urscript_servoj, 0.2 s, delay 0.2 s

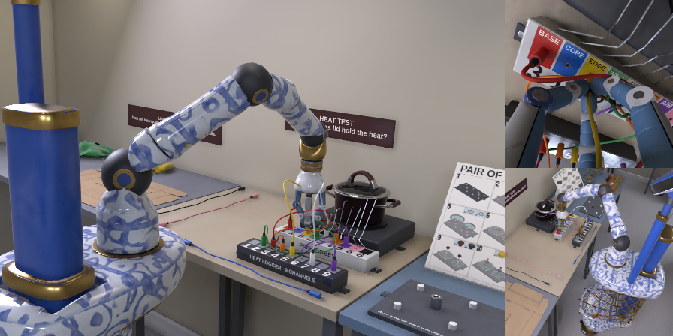R joints 55 49 42 88 -36 58 96, 523 -243 76, 0 0 -100, -16 -99 0, 3, tips 0 -9 147, 10 5 147, -8 5 147. Torso joints 562. Base. Camera -822 -814 590, 84 48 -24, 50 -87 4
servoj([0.9547, 0.8480, 0.7268, 1.5306, -0.6297, 1.0067, 1.6828])
rq_move(249)
set_thumb([0.000, -0.009, 0.147])
set_index([0.010, 0.005, 0.147])
set_middle([-0.008, 0.005, 0.147])
set_torso([0.562])
set_base([0.000, 0.000, 0.0000])

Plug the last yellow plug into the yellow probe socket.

servoj([0.9545, 0.8414, 0.7278, 1.5263, -0.6212, 1.0154, 1.6782])
rq_move(255)
set_thumb([0.000, -0.005, 0.144])
set_index([0.005, 0.003, 0.145])
set_middle([-0.003, 0.001, 0.145])
